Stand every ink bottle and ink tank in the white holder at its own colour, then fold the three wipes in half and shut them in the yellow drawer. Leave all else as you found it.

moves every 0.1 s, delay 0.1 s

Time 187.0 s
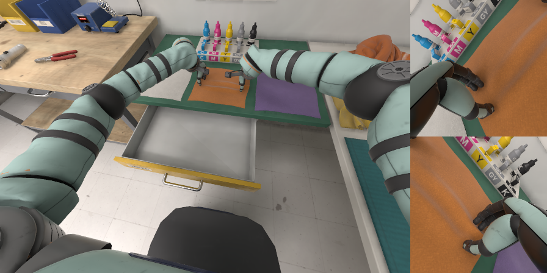C559 R537604374500600500516500599029t513520604i518563605m504560605e572538290 L491604385500600500467500406033t513479604i518436606m503432605e435557307 E510546

Rt500506500i500501500 Lt500498500m500499500
Rt500506499i500498500m500498500 Lt500497500
R501501499t501516495i500491498m500495498 Lt500497500
Rt502526490i500484496m500491497 Lt500497500
R500500499t503527489i499483496m500491497 L500502499t500497500
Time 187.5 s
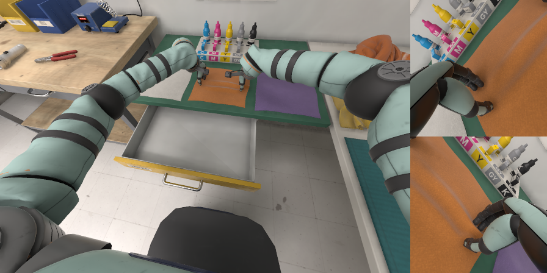C559 R537604374500600500516500599019t513527604i518559604m504558604e572538290 L491604385500600500467500406031t513477605i518435606m503431605e435557307 E510546

Rt502517493m500493498 Lt500496500
R500499499m500495499 L499501498t500499499i500503499
R501500499t502510496i500491497m500495499 Lt501489497i500510498m500504500
R501501499t502511496i500490497m500494499 Lt502480493i500516497m500508499
Rt502511495 L500501499t503474489i499518495m500511498
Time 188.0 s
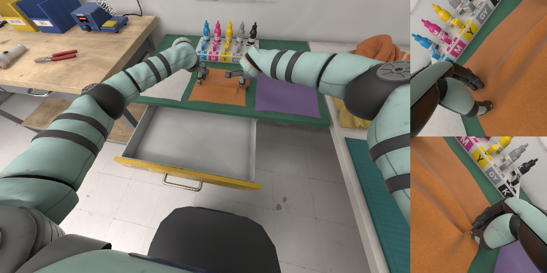C560 R537604374500600500516500599000t514540599i517551603m504552604e572538290 L491604385500600500467500406024t513473604i518441605m503431605e435557307 E510546

Rt502512495i500489496m500493498 Lt502481491
Rt502513494i500488496m500492497 Lt501489495i500508497m500509498
R500499499 L500498499t499513507i501497503m500501502
Lt499513507m500502502
Rt502514493i499488495m501492497 Lt499510506i500499502m500502502
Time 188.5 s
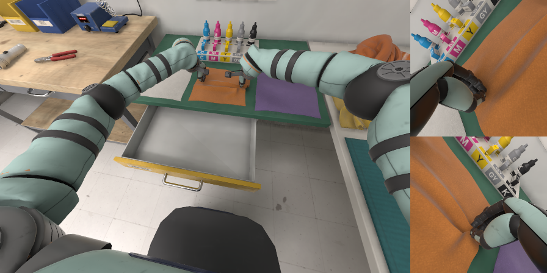C560 R537604374500600500516500599000t514540600i518550604m503551604e572538290 L491604385500600500467500406002t513460601i518450604m503442604e435557307 E510546

Lt500501502i500502501m500503501
Ri499487495 Li500504500m500504500
Rm500492497 Lt500495500i500505500m500505500
Rt501515493 Lt500495500i500506500m500506500
R500500498 L500499498t500506500i500495500m500503500
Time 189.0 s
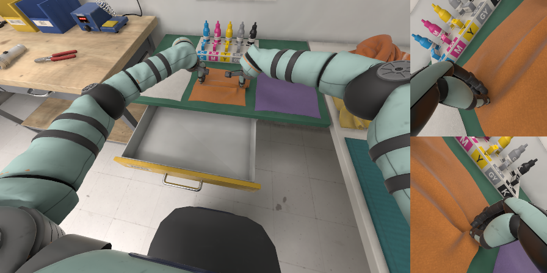C560 R537604374500600500516500599000t515540601i519550604m504550605e571538290 L491604385500600500467500406004t513465605i518453605m503445606e435557307 E510546

L500497499t500518499i500488500m500497500
Rt501516492i498486494m501491496 L500495499t500523499i500482500m500489499
L501494499t500523499i500480500m500483499
L501495499t500516500i500485500m500485500
Rm500491496 L501497499t500509500m500491500
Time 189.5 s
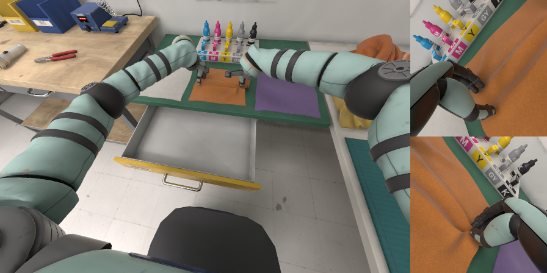C560 R537604374500600500516500599000t514541601i518551605m504550605e572538290 L491602385500600500467500406039t513487604i518435606m503434605e435557307 E510546

L501498499m500497500
Lt500501500
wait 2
L501500498
L500501499
L500501499
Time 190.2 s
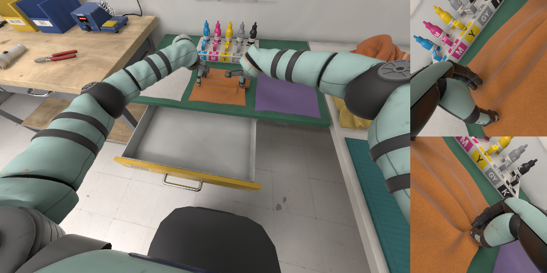C560 R537604374500600500516500599000t514541601i517551605m503550605e572538290 L492602385500600500467500406051t512493605i518429606m503429605e435557307 E510546

L500501498
hold
L500499499
hold
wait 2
L500501498
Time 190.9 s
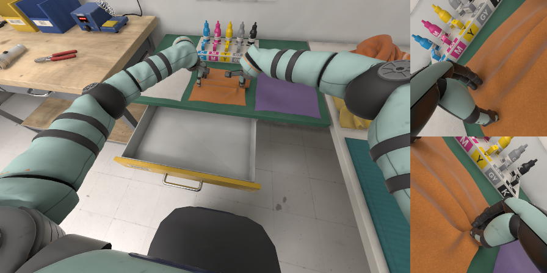C560 R537604374500600500516500599000t514541601i517551605m503550605e572538290 L492603385500600500467500406051t513493605i518429606m503429605e435557307 E510546

L500503498
L501504499
L501504499
hold
L500503499
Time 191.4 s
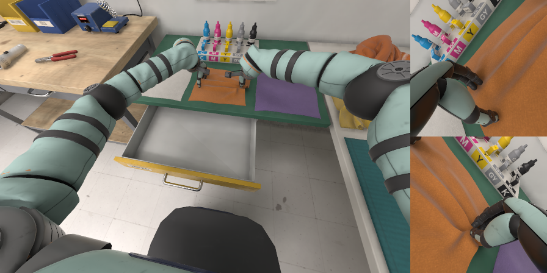C559 R537604374500600500516500599000t514541601i517551605m503550605e572538290 L492604386500600501467500406051t512493605i518430606m503429605e436558307 E510546

Lm501499501
hold
Li500499500
hold
Lt500499500i500498499
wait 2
Lt500495500i500505500m500504500
L501502498i500506501
Li500506501m500505500
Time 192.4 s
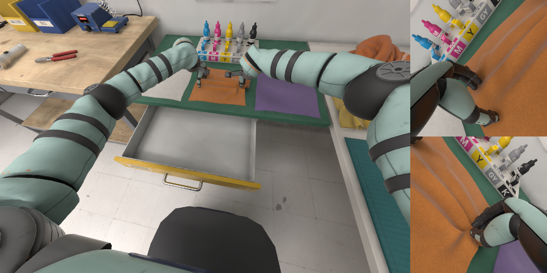C559 R537604374500600500516500599000t514541601i517551605m503550605e572538290 L492604386500600501467500406051t513493605i518429605m503430605e436558307 E510546

Lt500495500i500505500
L500503498t500495500i500505500
Lt500495500i500505500m500505500
L500502498i500505500
hold
Lt500495500i500506500m500505500
L500503498m500505500
Li500506500m500505500
Lt500495500i500501500m500505500
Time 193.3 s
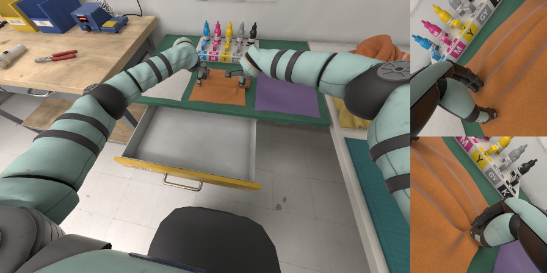C559 R537604374500600500516500599000t514541601i517551605m503550605e572538290 L492604386500600501467501406040t512488605i518435606m503435605e436558307 E510546

Lm500505500
Lt501495500m500501500
L499503498t501495500
Lt501494500
hold
Lt500494499m500501499
Lt501490498i500508499m500504499
L500502499t502480495i500514497m501508498
Lt503472491i499521495m501510498
L500503498t502477492i499520495m500509498
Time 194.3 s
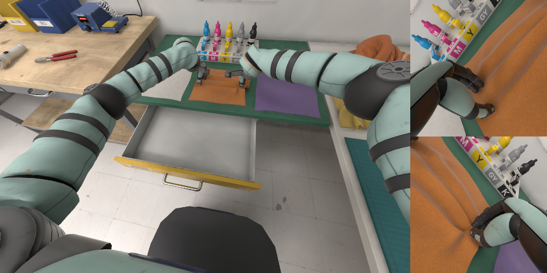C560 R537604374500600500516500599000t514541601i517551605m503550605e571538290 L492604386500600500467500406027t513477604i518437606m503438605e436557307 E510546

Lt501485494i499515495m500507498
Li500510497m500506499
L499502498t501491496i500511496m500505499
Lt501490496i500512496m500504500
L500503499t500489496i499513496m500503500
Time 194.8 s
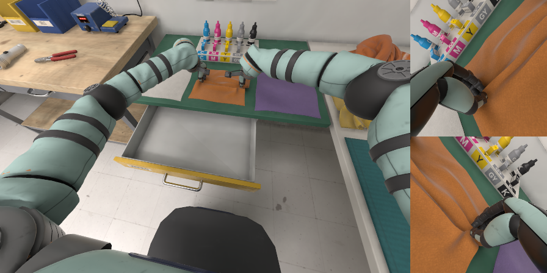C560 R537604374500600500516500599000t514541601i517551605m503550605e572538290 L492604385500600500467500406000t515461599i518449603m504449602e435558307 E510546

Lt500489495i499514495m500503500
Lt500488495i499514495m500503500
Lt501487494i500515494
hold
Li500516494m500502499
L500503498t501486494m500502499
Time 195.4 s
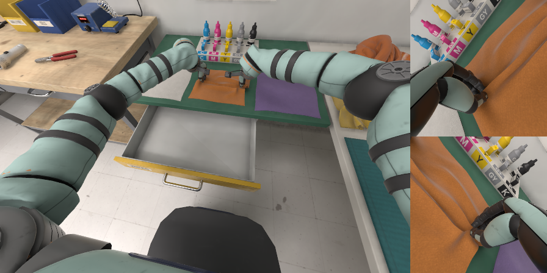C559 R537604374500600500516500599000t514541601i517551605m503550605e571538290 L492604386500600500467500406000t515461600i518450604m504453603e436558307 E510546

Lm500502499
hold
Lt500486493i497517494m500502500
hold
Lm500503499
Lt501484492i499518493
hold
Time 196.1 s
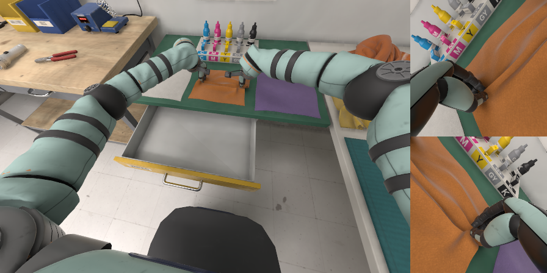C559 R536604374500600500516500599000t514541601i517551605m503550605e571538290 L492604386500600500467500406000t515461601i517450605m503455602e436558307 E510546

hold
R501499499 L498503499i501518492m501503499
R501497499 L498501499
R500495498 L498498498
R500492498 L500495497
R501490497 L501492497i498518492
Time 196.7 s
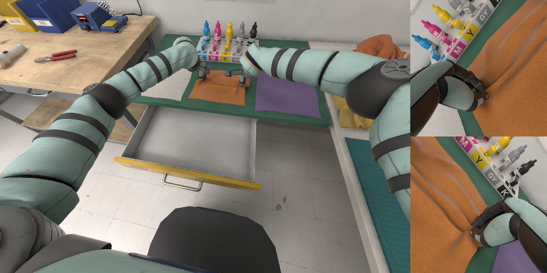C560 R536603373500600500516500599000t514541601i517551605m503550605e572537290 L492603385500600500467500406000t516461601i519450605m504455603e435557307 E510546

R501488496 L500489497
R500487496 L500486496
R500486496 L500485496i500519492
R500485497 L499485497
R500484497 L499484497
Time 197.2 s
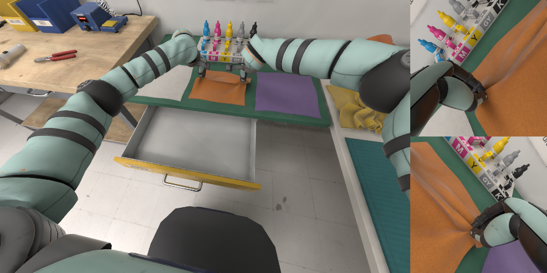C560 R537597373500600500516500599000t514541601i517551605m503550605e573533289 L492597384500600500467500406000t514460601i516450605m504456603e434555307 E510546

R500483497 L500483497t501484492
R500482496 L500481497
R500481496 L500481496
R500480496 L500481496m500503499
R500481496 L499481497
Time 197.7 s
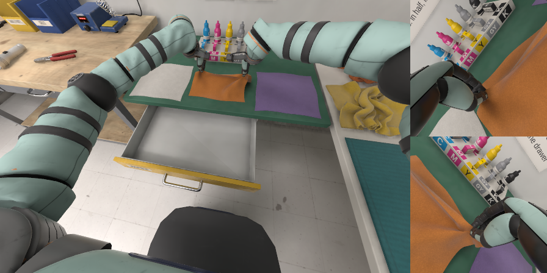C560 R536587372500600500516500599000t514541601i517551605m503549605e575527288 L492588383500600500467500406000t515459601i516450606m504455603e433551307 E510546

R500481496 L499480497
R501482496 L500481496
R501481497 L500482496t501484491
R500482497 L500482497
R500483496 L500483497
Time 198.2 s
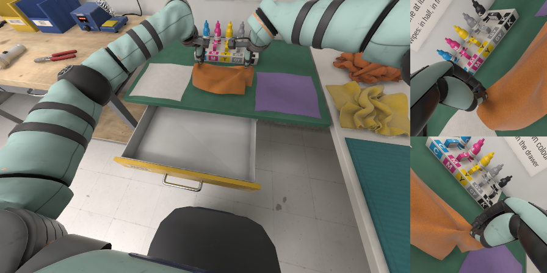C560 R536577371500600500516500599000t514541601i517551605m503549605e576521287 L492578382500600500467500406000t515460601i516450606m504456603e432546308 E510546

R500485496 L499485497
R500487497 L499486497
R500488497 L500488497
R500490498 L500490497
R500492498 L500492498
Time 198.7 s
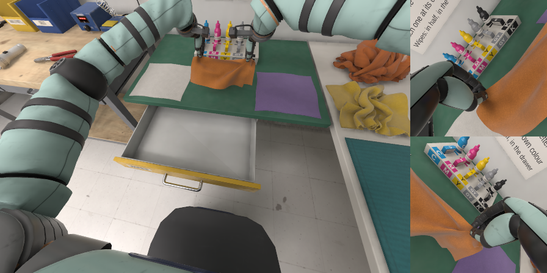C560 R536571370500600500516500599000t514541601i517551605m503549605e576517285 L492572381500600500467500406000t515459601i516450606m504456603e432543308 E510546

R500494498 L500494498
R501496498 L500496498
hold
hold
hold
